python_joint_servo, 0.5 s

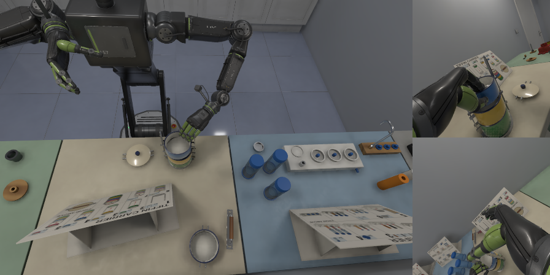R joints 108 32 -67 134 -128 88 -13, 410 23 1333, 44 87 -23, 85 -49 -18, 96, tips 15 -12 123, 21 106 124, 4 106 125, -13 107 122, -28 104 102. L joints 4 90 -33 112 22 24 62, 430 280 1000, 36 -57 -74, -65 41 -64, 6, tips 15 -30 124, 21 -52 125, 4 -50 124, -13 -49 122, -27 -71 109. Torso joints 463. Base. Camera 868 297 1764, -48 9 -87, 7 100 7
right.servo_j([1.880, 0.565, -1.162, 2.338, -2.231, 1.528, -0.219])
right.gripper.move(0.096)
right.move_thumb(0.015, -0.012, 0.123)
right.move_index(0.021, 0.106, 0.124)
right.move_middle(0.004, 0.106, 0.125)
right.move_ring(-0.013, 0.107, 0.122)
right.move_little(-0.028, 0.104, 0.102)
left.servo_j([0.063, 1.567, -0.573, 1.963, 0.384, 0.422, 1.087])
left.gripper.move(0.006)
left.move_thumb(0.015, -0.030, 0.124)
left.move_index(0.021, -0.052, 0.125)
left.move_middle(0.004, -0.050, 0.124)
left.move_ring(-0.013, -0.049, 0.122)
left.move_little(-0.027, -0.071, 0.109)
torso.move(0.463)
base.move(0.000, 0.000, 0.000)

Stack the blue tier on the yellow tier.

right.servo_j([1.879, 0.566, -1.163, 2.338, -2.232, 1.526, -0.220])
left.servo_j([0.060, 1.530, -0.581, 1.938, 0.344, 0.426, 1.096])
left.gripper.move(0.000)
left.move_thumb(0.014, -0.037, 0.122)
left.move_index(0.020, -0.049, 0.124)
left.move_middle(0.004, -0.051, 0.124)
left.move_ring(-0.012, -0.048, 0.121)
left.move_little(-0.027, -0.070, 0.109)
